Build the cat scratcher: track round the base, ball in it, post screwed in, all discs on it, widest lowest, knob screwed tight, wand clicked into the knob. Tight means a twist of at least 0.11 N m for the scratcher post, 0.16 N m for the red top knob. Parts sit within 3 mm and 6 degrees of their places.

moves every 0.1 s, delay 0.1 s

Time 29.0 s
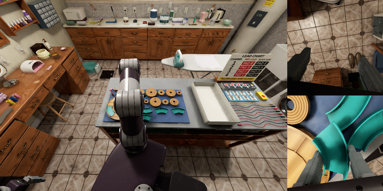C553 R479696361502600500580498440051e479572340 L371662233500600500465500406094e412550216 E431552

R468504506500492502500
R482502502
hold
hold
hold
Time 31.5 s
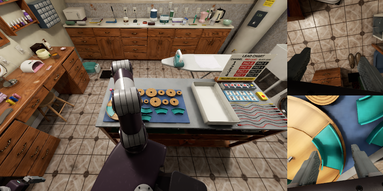C553 R476696365500600500582500442064e482573342 L372662233500600500465500406094e412550216 E431552

R565500503500526499500
R567501503500530499500
R568501502500532499500
R568501502500533499500
R567502502500531499500
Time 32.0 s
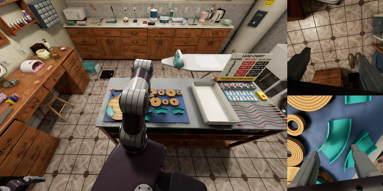C553 R510697366499600500542500409064e506574341 L371662233500600500465500406094e411550216 E431552

R562506502500527498500
R554509502500523498500
R543512501500518498500
R532513500500512499500
R518508500501506499500
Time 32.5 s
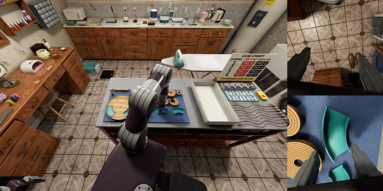C553 R538701368499600500501500400064e523583340 L371662233500600500465500406094e411550216 E431552

hold
hold
R500499499500500499500
hold
hold
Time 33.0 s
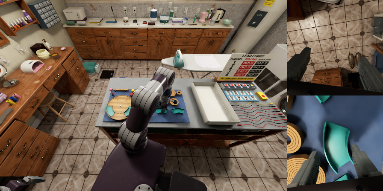C553 R541703368500600500498500400064e524583340 L371662233500600500465500406094e411550216 E431552

hold
R500502499
R499504499
R499505498
R500504499500500500496
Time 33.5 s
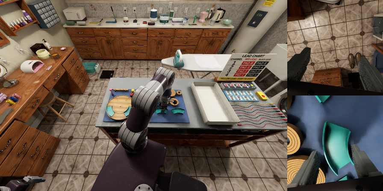C553 R541705368500600500498500400064e524585341 L371662233500600500465500406094e411550216 E431552

R500504499
R500505499500500500497
R500505499
R500505499
R500504499
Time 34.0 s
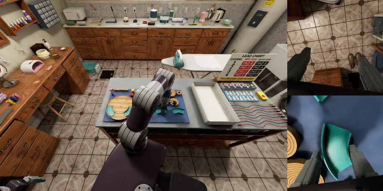C553 R541708368500600500498500400057e524587341 L371662233500600500465500406094e411550216 E431552

R500502499
hold
hold
R500499499500500500496
hold
R500499499500500500496
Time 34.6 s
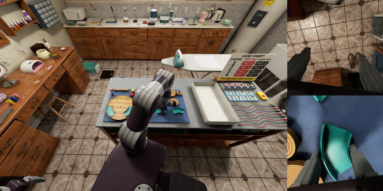C553 R541708368500600500498500400053e524588342 L371662233500600500465500406094e411550216 E431552

R500499499500500500496
hold
R500499500500500500496
hold
R500499499500500500496
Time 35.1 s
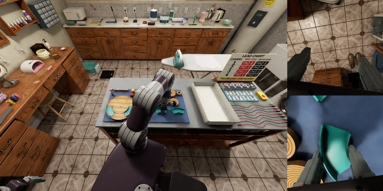C553 R541708368500600500498500400051e524588342 L371662233500600500465500406094e411550216 E431552

hold
R499499499501500500505
hold
R500499499500500500500
hold
hold
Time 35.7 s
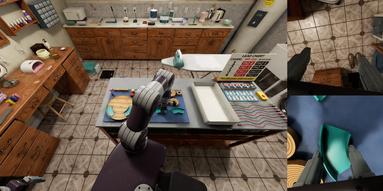C553 R541708368500600500498500400051e524588342 L371662233500600500465500406094e411550216 E431552

R500486499
R498472499500501500500
R490464502500505500500
R478465505500510500500
R461477510500516500500
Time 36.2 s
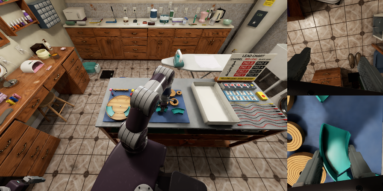C553 R538697369501600501492501400051e519577339 L371662233500600500465500406094e411550216 E431552

R447492515499521501500
R440500517499525501500
R439501517500527501500
R439501517501528501500
R439501517501528501500
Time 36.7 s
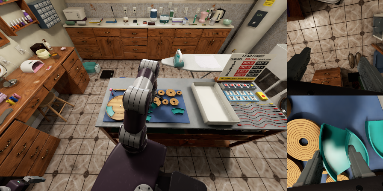C553 R509694377501600499451500413051e499575345 L371662233500600500465500407094e411550216 E431552

R440501517501527501500
R441501516500526501500
R446502515500522502500
R452504513501518502500
R461504510501512501500
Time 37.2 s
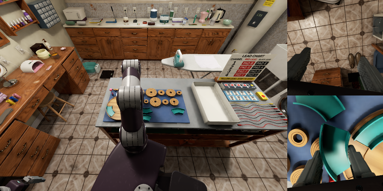C553 R479695386501600499418500443051e481579349 L371662233500600500465500406094e412550216 E431552

R470503508501507501500
R483502504500504501500
hold
hold
hold
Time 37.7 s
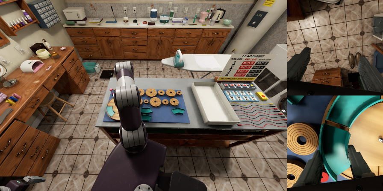C553 R468697389500600499412500452051e476582350 L371662233500600500465500406094e412550216 E431552

R500499499
hold
R499503499
R499507498500501500500
R499510498
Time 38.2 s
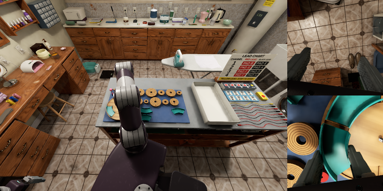C553 R468698389500600499412500452051e476583351 L371662233500600500465500406094e411550216 E431552

R500511499
R500511499
R501508499
R501504498
hold
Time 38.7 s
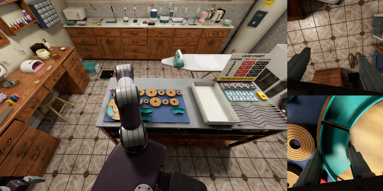C553 R468703390499600500412499453051e476587352 L371662233500600500465500406094e411550216 E431552

R501502498
hold
R501501498
R501498498499500497500
R502494497498500495500
hold
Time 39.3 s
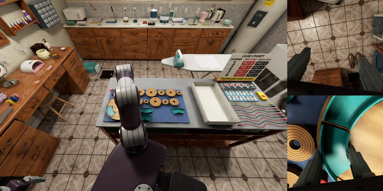C553 R468703389502600499412501453051e474587352 L371662233500600500465500406094e411550216 E431552

hold
R501501498
R501503499
R500504499
R500503500
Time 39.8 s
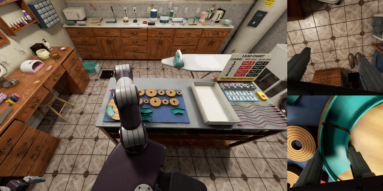C553 R468704389504600498412502453051e474588353 L371662233500600500465500406094e411550216 E431552

hold
hold
hold
R501499499500500500500
hold
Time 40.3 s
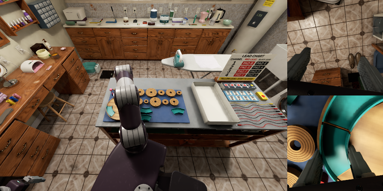C553 R468704389503600498412502453051e474588353 L371662233500600500465500406094e411550216 E431552

hold
hold
R500499499500500500513
hold
hold
hold
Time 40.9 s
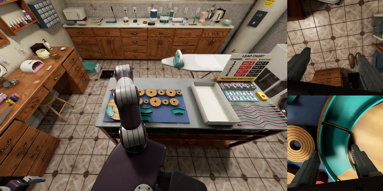C553 R468704389503600497412502453064e474588353 L371662233500600500465500406094e412550216 E431552

R501498499
R503489498
R507477497501501499500
R522477494501507499500
R539485490500514500500
R554493488500522501500
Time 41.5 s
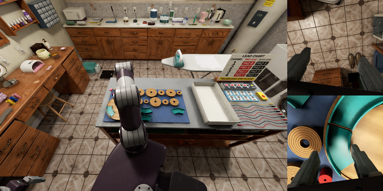C553 R475697388504600498409503459064e481580350 L372662233500600500465500406094e412550216 E431552

R562498487500529501500
R565500486500534500500
R565501486500536499500
R564501485500538499500
R564500485501540500500
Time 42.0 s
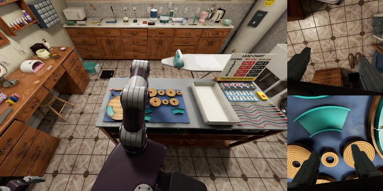C553 R507696381501600497401501516064e503578347 L371662233500600500465500406094e411550216 E431552

R563500486501540500500
R563501487500540499500
R564501487500540499500
R565501486501539498500
R565501486501538498500
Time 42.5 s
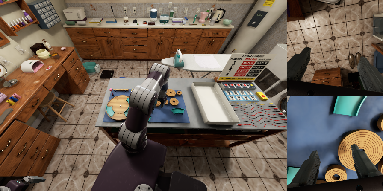C553 R541697374498600499438500579064e524582341 L371662233500600500465500406094e411550216 E431552

R565501487500536498500
R560504488500532499500
R554508489501527499500
R544512490500520498500
R533513493500515498500
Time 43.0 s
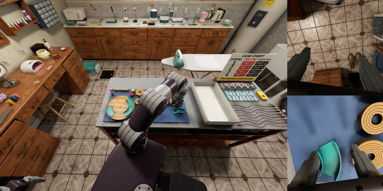C553 R572699368499600500492500600064e540592335 L371662233500600500465500406094e411550216 E431552

R519509496500509498500
R507503498
hold
hold
hold
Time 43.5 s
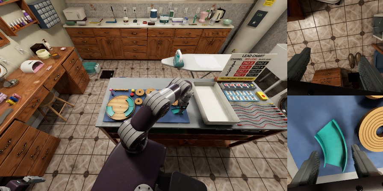C553 R579703367500600500503500600064e543595334 L371662233500600500465500406094e411550216 E431552

hold
R500500499
R499502499
R499504499
R499505499
R499505500501499500496
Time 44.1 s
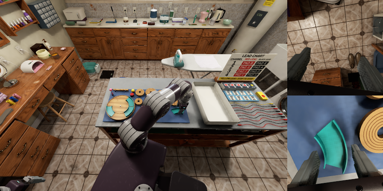C553 R579704366500600500502500600064e543597334 L371662233500600500465500406094e411550216 E431552

R499504500
R500504499500500500497
R500505499
R499505500
R499504500
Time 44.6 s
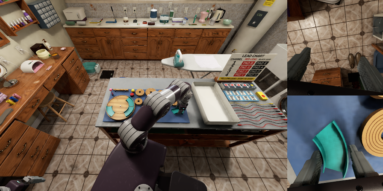C553 R579708367500600500502500600057e543599335 L371662233500600500465500406094e411550216 E431552

hold
hold
R500499499500500500496
hold
R499499499501500500496
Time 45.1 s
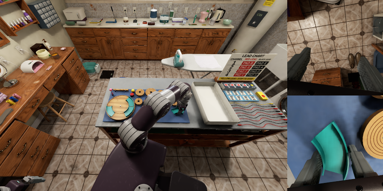C553 R579708367500600500502500600053e544600335 L371662233500600500465500406094e411550216 E431552

R499499499
R499499499500500500496
hold
R500499499500500500496
hold
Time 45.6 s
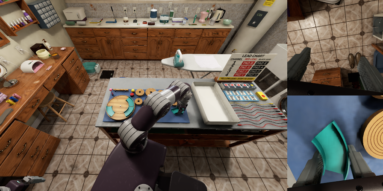C553 R579708367500600500502500600051e544600335 L371662233500600500465500406094e411550216 E431552

hold
R499485499500500500505
R497470500
R487463503
R473465506
R455477511
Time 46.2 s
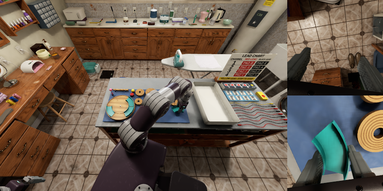C553 R575697368501600501502499600051e538587334 L371662233500600500465500406094e411550216 E431552

R442491515
R436499517
R436500517
R436500516
R436499516
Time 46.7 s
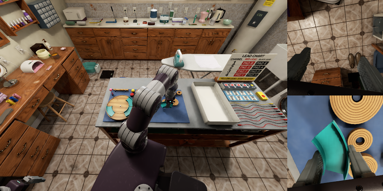C553 R545694376501600500502500600051e520579341 L371662233500600500465500406094e411550216 E431552

R435500516
R435500516
R435500516
R436500517
R436500517
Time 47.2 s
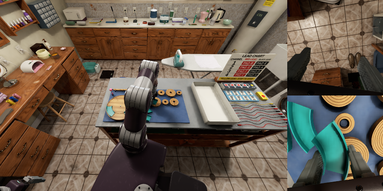C553 R510694385501600500502500600051e500578348 L371662233500600500465500406094e411550216 E431552

R436499516
R436499516501500501500
R436500517
R436500517
R437500517
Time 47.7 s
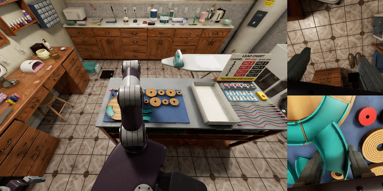C553 R472695396501600500502500600051e479583352 L371662233500600500465500406094e411550216 E431552

R443501515
R450502513
R459503510
R468503508
R482502504
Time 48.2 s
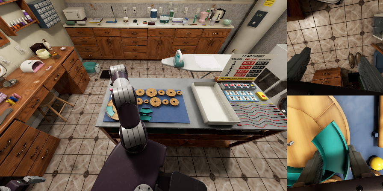C553 R449696402501600500502500600051e465591354 L372662233500600500465500406094e412550215 E431552

R494500501
hold
hold
hold
hold
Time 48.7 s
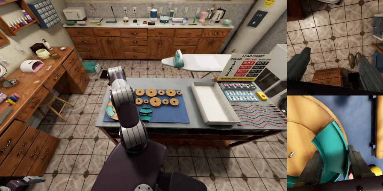C553 R446697403500600500502500600051e464592354 L371662233500600500465500406094e412550216 E431552

R500503498500501500500
R501507497500502500500
R501511497
R500511498
R500510499
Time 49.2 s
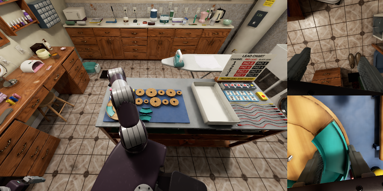C553 R446702402500600500504500600051e463596355 L372662233500600500465500406094e412550216 E431552

R500508499
R501504499
hold
hold
hold
R500499499500500500513
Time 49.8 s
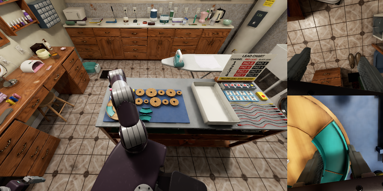C553 R446704402500600500504500600051e463598355 L372662233500600500465500406094e412550216 E431552

hold
hold
R501499499
R502492498
R503479497
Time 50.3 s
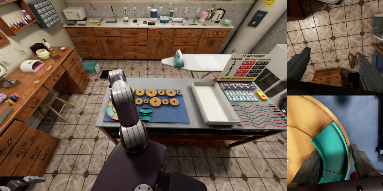C553 R446703402500600500504500600064e464597355 L372662233500600500465500406094e412550215 E431552

R513475491
R528482482
R542491474500500500500
R550497469
R554500466
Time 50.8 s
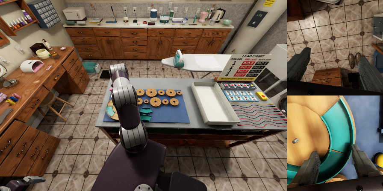C553 R460696394500600501504499600064e473583351 L372662233500600500465500406094e412550216 E431552

R556501465499499500500
R556501465
R555502465
R551504467
R546508471
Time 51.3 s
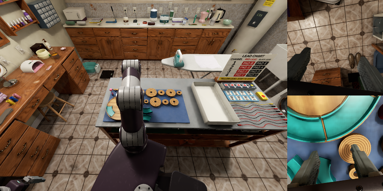C553 R488697377499600501503499600064e491576346 L371662233500600500465500406094e411550216 E431552

R539511476
R531513480
R520510486500499499500
R509505493
hold
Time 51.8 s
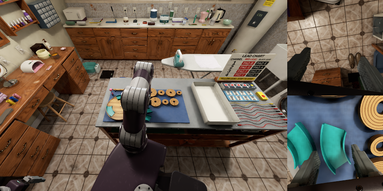C553 R504703367499600501502499600064e501579345 L371662233500600500465500406094e411550216 E431552

hold
hold
R500500498
R500502498
R500504498
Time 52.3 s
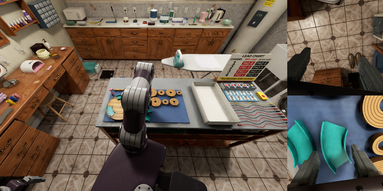C553 R505703367500600500502500600064e501579345 L371662233500600500465500406094e411550216 E431552

R500505498
R499505498499500500496
R500505498
R500504499500500500497
R500504499
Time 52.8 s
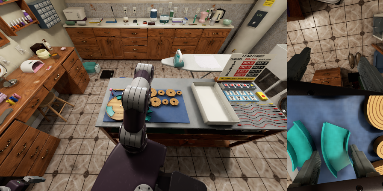C553 R504706366500600499502501600057e501582346 L371662233500600500465500406094e411550216 E431552

R500505499
R501504499
R501502499
hold
hold
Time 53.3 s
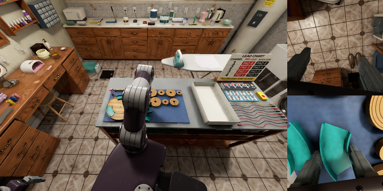C553 R504709366500600499502501600057e501584347 L371662233500600500465500406094e411550216 E431552

R500499499501500500496
hold
R500499499500500500496
R500499499500500500496
hold
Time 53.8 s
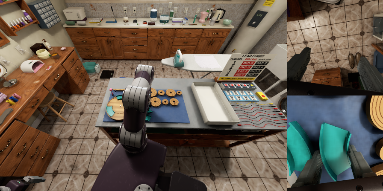C553 R504709366500600500502500600053e501584347 L371662233500600500465500406094e411550216 E431552

R500499498500500500496
hold
R501498499500500500496
hold
R500499499500500500505
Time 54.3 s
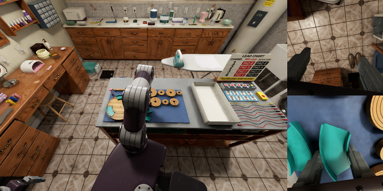C553 R505709366500600500502500600051e501584347 L371662233500600500465500406094e411550216 E431552

hold
R500499499
hold
R501496499
R500485499
R498473498
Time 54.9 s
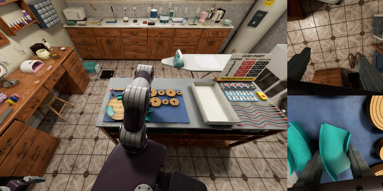C553 R504706366500600500502500600051e501582346 L371662233500600500465500406094e411550216 E431552

R490465496
R478465493
R460478489
R447493486
R440501484
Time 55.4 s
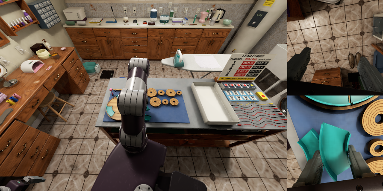C553 R492693363501600500502500600051e488570340 L371662233500600500465500406094e411550216 E431552

R439502484500501501500
R440502483
R442502483
R447503484
R453504486
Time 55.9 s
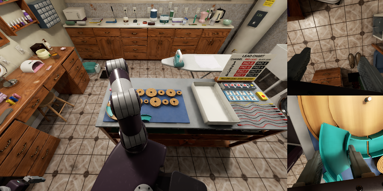C553 R460695355501600500503500600051e466571336 L371662233500600500465500406094e412550216 E431552

R461505489
R471504491
R485502495
R495500498
hold
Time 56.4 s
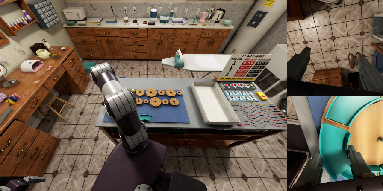C553 R445697351500600500503500600051e457573333 L372662233500600500465500406094e412550216 E431552

hold
R501504500
R501509500
R501512500
R501512499
